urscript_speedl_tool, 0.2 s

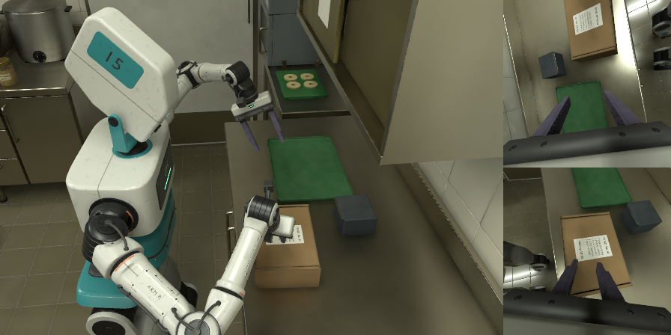R 62 914 864, 15 85 50, 96 -1 -27, 44. L 57 827 1204, 39 91 -15, -92 39 -4, 80. Base. Camera 1916, 0 61 79, 100 0 0

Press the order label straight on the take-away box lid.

speedl(in_tool([-0.105, 0.052, -0.179, 0.03, -0.02, 0.03]), a=5) # right
rq_move(96) # right
speedl(in_tool([0.000, 0.000, 0.000, 0.00, 0.00, 0.00]), a=5) # left
rq_move(96) # left
set_base([0.000, 0.000, 0.00])
